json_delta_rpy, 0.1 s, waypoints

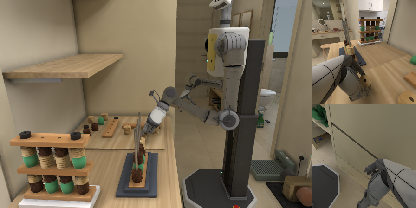R 223 -246 842, -38 0 -93, 93 2 -38, 104, tips 9 -10 133, 25 112 135, 7 113 135, -11 113 131. L 531 407 939, 53 -10 -84, -14 -99 3, 19, tips 15 -26 134, 17 -75 135, 7 -48 68, -11 -46 61. Base. Camera 446 1361 1400, 2 -95 -31, -100 -2 -1

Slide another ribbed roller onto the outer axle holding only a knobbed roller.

{"right": {"position": {"x": 0.0, "y": -0.2, "z": -0.1}, "rotation": {"roll": -0.1, "pitch": -0.4, "yaw": -0.1}, "index": {"index_x": 0.0, "index_y": -0.1, "index_z": 0.0}, "middle": {"middle_x": 0.0, "middle_y": -0.1, "middle_z": 0.0}, "ring": {"ring_x": 0.0, "ring_y": -0.1, "ring_z": 0.0}}, "left": {"position": {"x": 1.6, "y": 11.9, "z": 67.7}, "rotation": {"roll": 0.1, "pitch": -0.3, "yaw": -0.7}, "grip": 0.04, "thumb": {"thumb_x": 1.9, "thumb_y": -25.6, "thumb_z": -6.9}, "index": {"index_x": 3.2, "index_y": 25.0, "index_z": -7.9}, "middle": {"middle_x": 0.0, "middle_y": -0.1, "middle_z": -0.3}, "ring": {"ring_x": 0.5, "ring_y": -1.5, "ring_z": -0.4}}, "base": {"forward": 0.1, "left": -0.8, "turn_left": 0.0}}
